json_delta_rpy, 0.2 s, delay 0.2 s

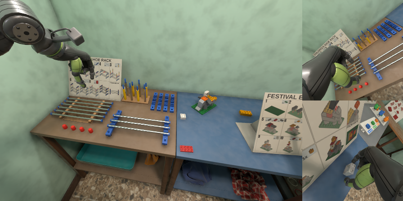R 454 -693 36, -1 0 -100, 30 -95 -1, 31, tips 15 15 124, 15 78 125, 6 43 74, -10 41 66, -22 39 59. L 454 309 364, 0 1 -100, -100 1 0, 25, tips 15 -19 125, 15 -75 125, 6 -44 74, -10 -40 67, -21 -39 59. Base. Camera 106 13 598, 75 13 -65, 17 -99 0

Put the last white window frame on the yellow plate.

{"right": {"grip": 0.28, "thumb": {"thumb_x": 0.5, "thumb_y": 6.3, "thumb_z": 0.0}, "index": {"index_x": 0.0, "index_y": -6.7, "index_z": 0.0}}}
